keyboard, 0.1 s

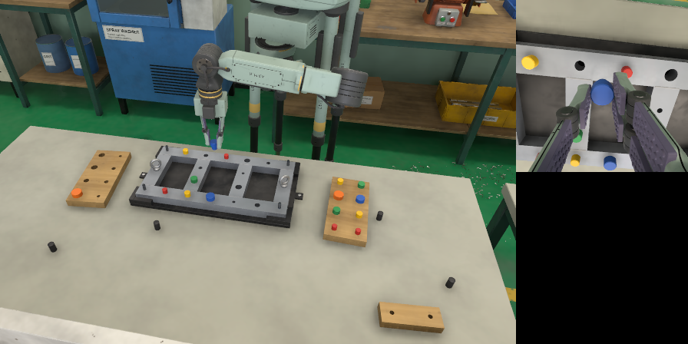R -126 695 948, -1 100 -1, 100 1 -8, 22. Base. Camera 806, 0 66 76, 100 -1 0

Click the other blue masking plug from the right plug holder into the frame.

> d23 f2 s2 x22
